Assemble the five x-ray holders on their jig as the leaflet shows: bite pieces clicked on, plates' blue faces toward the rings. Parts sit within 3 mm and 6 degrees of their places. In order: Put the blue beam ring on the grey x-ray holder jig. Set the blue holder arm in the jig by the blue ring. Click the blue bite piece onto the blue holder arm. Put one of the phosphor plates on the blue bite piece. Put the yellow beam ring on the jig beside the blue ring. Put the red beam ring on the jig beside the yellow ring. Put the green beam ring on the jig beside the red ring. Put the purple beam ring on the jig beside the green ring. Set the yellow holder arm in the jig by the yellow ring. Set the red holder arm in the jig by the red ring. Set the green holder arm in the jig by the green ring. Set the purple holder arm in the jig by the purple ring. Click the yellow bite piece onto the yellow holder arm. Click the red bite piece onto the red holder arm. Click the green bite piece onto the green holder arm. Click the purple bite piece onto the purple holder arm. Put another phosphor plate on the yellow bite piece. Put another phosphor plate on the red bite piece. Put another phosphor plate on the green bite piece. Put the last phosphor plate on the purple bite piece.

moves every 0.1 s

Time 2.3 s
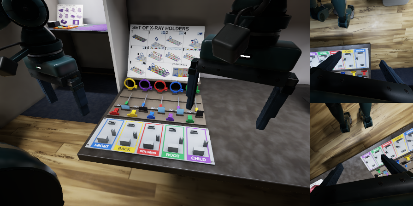C536 R533544302500600501410500545110e594502260 L446558326500600501410500544110e386513281 E527536

hold
B501502503
B505506511
B510511522
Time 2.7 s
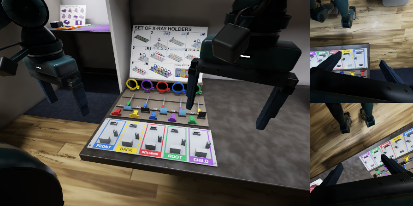C536 R532545303500600501411500545110e593503259 L444559327500600501410499544110e384514283 E527536

B515517533
B520523543
B523528552
B526532559
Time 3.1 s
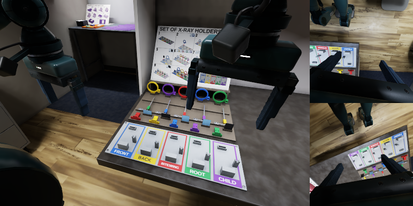C536 R532545308500600501410500543110e595502262 L444559331500600501410500543110e387514285 E527536

B529535565
B530537568
B531539571
B531539572
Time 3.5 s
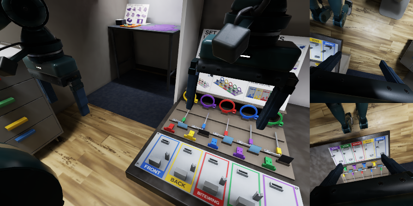C536 R528544306500600501410500543110e591501260 L439558329500600501409500543110e383513283 E527536

B531539571
B529536567
B526533562
B524530556
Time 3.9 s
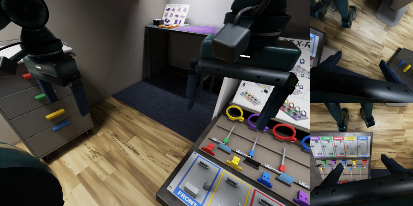C536 R528543304501600500410500543110e592501259 L440558327500600501409500542110e383512281 E527536

B521526548
B518521539
B513515529
B508509517
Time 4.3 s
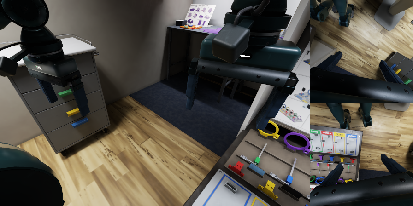C535 R531545307501600500410500545110e592503263 L443560331500600501410500544110e384514286 E527536

hold
hold
B500500500
E491500
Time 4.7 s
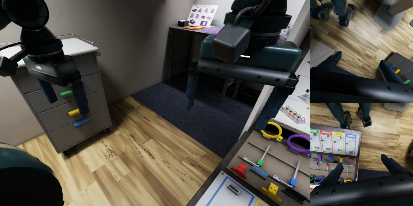C535 R531545306500600501411500545110e592503263 L444559331500600501410500545110e383514286 E527536

E468501
E435502
E401503
E375503
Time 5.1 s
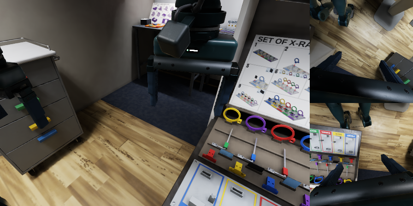C536 R515545306500600501403500525110e584502277 L424559311500600501403500525110e375514255 E510536

E363503
E365503
E381503
E410503
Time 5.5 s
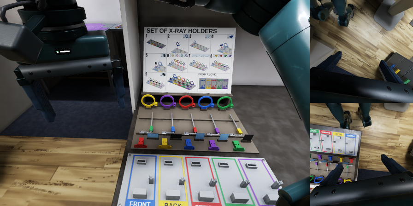C536 R468544305500600501405500469110e542501317 L389558261499600500405500469110e377513187 E479537

E446502
hold
hold
hold
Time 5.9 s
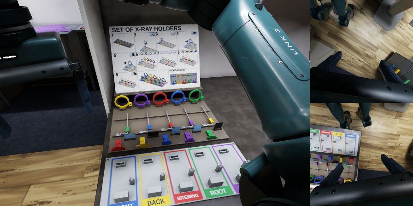C537 R453546299500600501412500452110e523504324 L383561240499600500413500452110e386515165 E471537

hold
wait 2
R505503507500503500500
R511507516500506500493
R519512528500511500500
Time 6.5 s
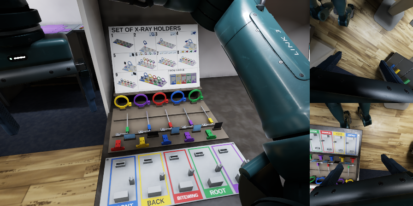C537 R455548302500600501410500456107e526505326 L384561240499600500413500451110e386515165 E471537

R525516536500515500490
R530519542500517500500
R532520546500518500493e541513511
R533521547500520500500e541513508
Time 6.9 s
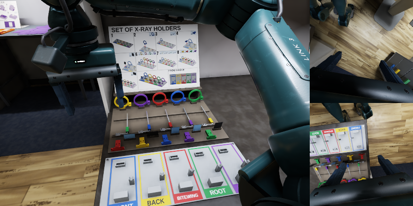C537 R468555319500600501402500478090e541511332 L383561240499600500413500451110e386516165 E471537

R533520547500522500490e538514506
R533521547500525500500e535516505
R533521547500528500489e533514502
R533521547500530500500
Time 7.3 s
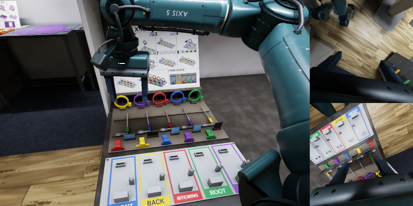C537 R482565339499600500401499515071e557517334 L383561240499600500413500451110e386516165 E471537

R532520548500531499488
R532520548500532499500
R532521547500532500488
R533521547501531500500
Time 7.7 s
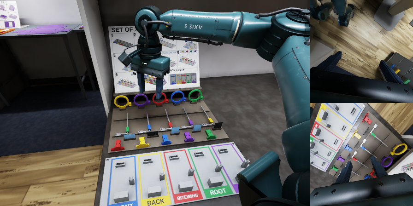C537 R496573359500600500418500558050e567523334 L383561240499600500413500451110e386516165 E471537

R533521547501531500489
R532521548501532500500e507508500
R532521547500531500491
R531521546500528500500
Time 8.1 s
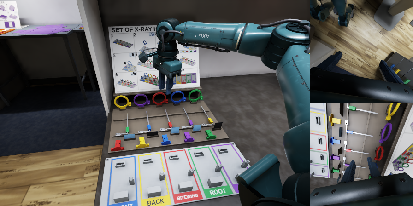C537 R510582379500600500453500588031e570528334 L383561240499600500413500451110e386515165 E471537

R529521543501524500496
R525521538501519500500
R521520532501514500500
R515516524501509500500
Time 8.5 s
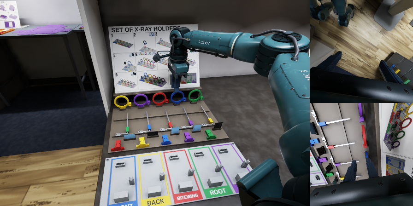C537 R522591395500600500481500598027e568533336 L383561240499600500413500451110e386515165 E471537

R510511517500505500500
R504505509
R501502503
hold
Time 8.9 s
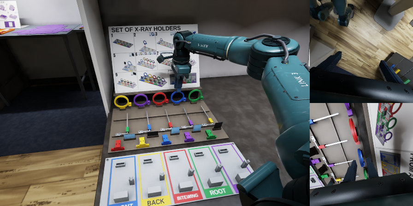C537 R525594400500600500486500599027e565535336 L383561240499600500413500451110e386515165 E471537

hold
R502505499501500499500
R504510498
R504513498
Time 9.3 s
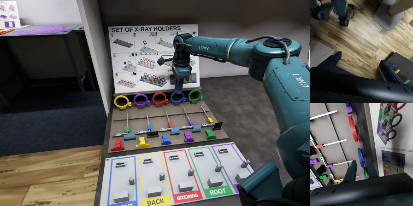C537 R526596400501600501486499599027e566535336 L383561240499600500413500451110e386515165 E471537

R502512499
R500507500
hold
hold
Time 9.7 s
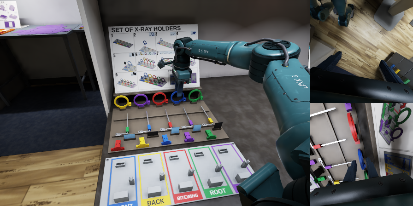C537 R526600399501600501486499599027e567537336 L383561240499600500413500451110e386515165 E471537

R500500500499500500473
hold
hold
hold
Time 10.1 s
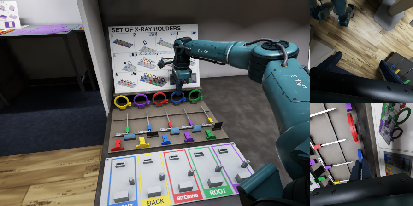C537 R526600399501600500486500599006e566537336 L383561240499600500413500451110e386515165 E471537

hold
hold
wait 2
R500493500
R499486498
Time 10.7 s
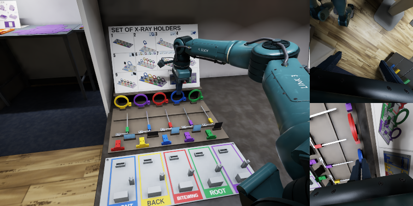C537 R526598399501600500486500599005e566536336 L383561240499600500413500451110e386515165 E471537

R494482491
R487482482
R479484468e511486494
R472488457
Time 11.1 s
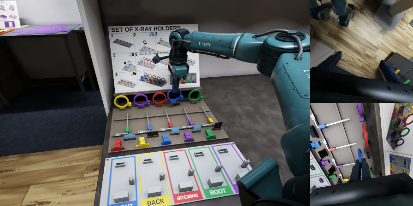C537 R519591389501600501486499599005e570532335 L383561240499600500413500451110e386515165 E471537

R468493450
R465497448
R465499447499500500500
R465499447
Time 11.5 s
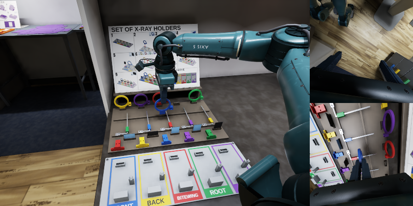C537 R505589368501600501486499599005e571529333 L383560240499600500413500451110e386515165 E471537

R464498446499500500500e486491503
R465499447e481490504
R465499447e478490504
R465499447499500500500
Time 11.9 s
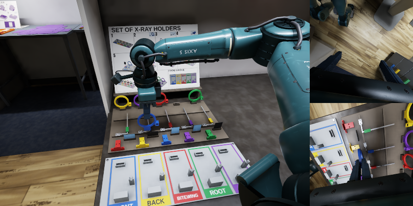C537 R489589345501600501486499599005e564525335 L383561240499600500413500451110e386515165 E471537

R466500448
R467502450499500500500
R470507455
R475511461
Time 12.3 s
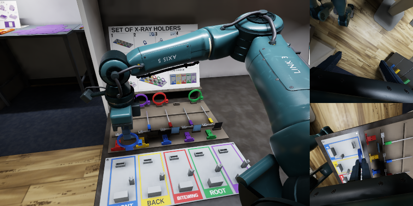C537 R476591325501600500486500599005e550523337 L383561240499600500413500451110e386515165 E471537

R481511471
R488509482e482498499
R494505491e491498499
hold
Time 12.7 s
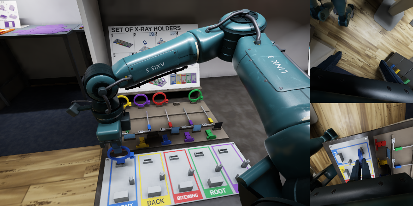C537 R471594318501600500486500599005e542523337 L383561240499600500413500451110e386515165 E471537

hold
R500500501
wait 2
R499501501
R497502502
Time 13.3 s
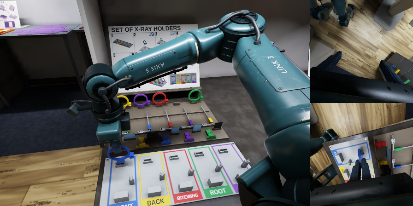C537 R471594319501600500486500599005e542523337 L383560240499600500413500451110e386515165 E471537

R496503503
R496503502
R498504501
R499504501
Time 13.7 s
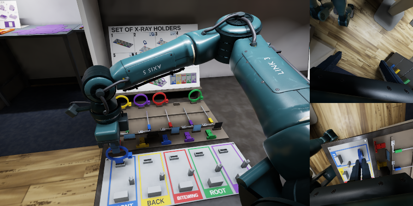C537 R469596319501600500486500599005e540524337 L383560240499600500413500451110e386515165 E471537

R500505500
R500505500
R501505500
R500505500
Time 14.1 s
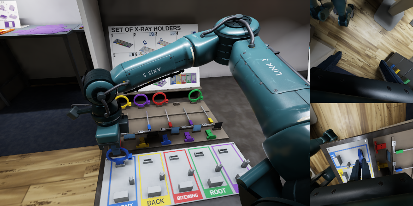C537 R470597320501600500486500599005e540525337 L383560240499600500413500451110e386515165 E471537

R500505500
R500507500
R500505500
R500504500
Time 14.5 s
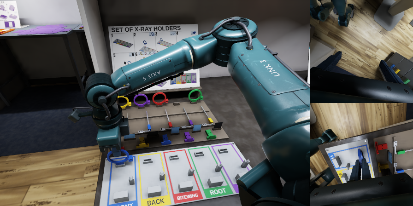C537 R470600320501600500486500599005e540526337 L383560240499600500413500451110e386515165 E471537

R500502500
hold
hold
R500500500
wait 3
R500500500500500500519
hold
hold
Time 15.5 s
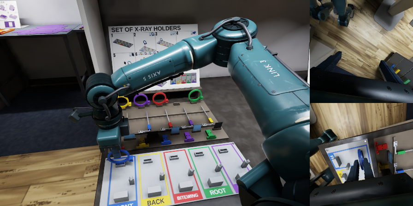C537 R470600320501600500486500599019e540526337 L383560240499600500413500451110e386515165 E471537

hold
R500499500500501500500
R500491500500506500500
R501483502500512500500
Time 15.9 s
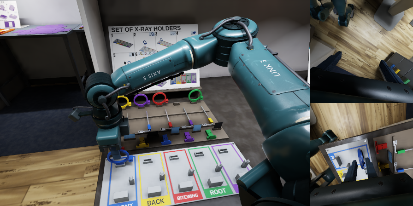C537 R470598319501600500489500599024e540525337 L383560240499600500413500451110e386515165 E471537

R504478508500522500500
R509479515500532499503
R514490525501539499500
R519504534501543499500
